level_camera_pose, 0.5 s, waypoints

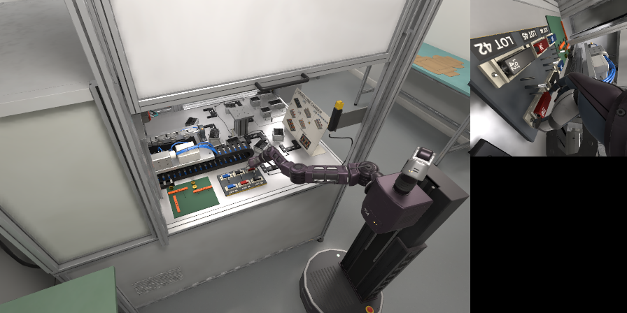R 99 1211 1161, -19 89 42, -92 -2 -38, 38, tips 13 4 104, 13 74 105, 6 37 62, -8 35 54, -18 33 49. Base. Camera 1252, 0 69 72, 100 0 0
R525803540481589542408498462038t500500500i500500500m500500500r500500500l500500500 B500500500

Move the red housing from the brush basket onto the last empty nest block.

R525792534476588541407491463038r500499501
